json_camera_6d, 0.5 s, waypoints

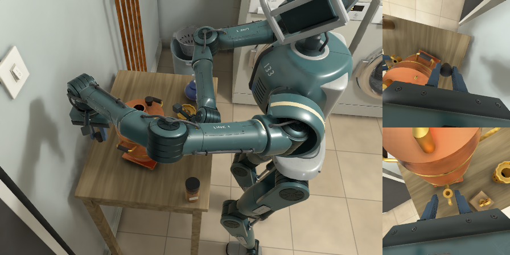R -57 48 1136, -52 35 78, 38 -72 58, 41. L -290 26 1016, -2 62 78, -99 -9 5, 27. Base. Camera 1074, 2 -62 -79
{"right": {"position": [-0.057, 0.048, 1.136], "rotation": [-0.764, -0.600, -0.236, 0.384, -0.717, 0.582], "gripper": 0.041}, "left": {"position": [-0.290, 0.026, 1.016], "rotation": [-0.107, 0.777, -0.621, -0.994, -0.094, 0.054], "gripper": 0.027}, "base": [0.000, 0.000, 0.000]}

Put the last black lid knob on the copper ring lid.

{"right": {"position": [-0.057, 0.048, 1.136], "rotation": [-0.764, -0.600, -0.236, 0.384, -0.717, 0.582], "gripper": 0.041}, "left": {"position": [-0.238, -0.030, 1.000], "rotation": [0.253, 0.761, -0.597, -0.967, 0.191, -0.166], "gripper": 0.023}, "base": [0.000, 0.000, 0.000]}
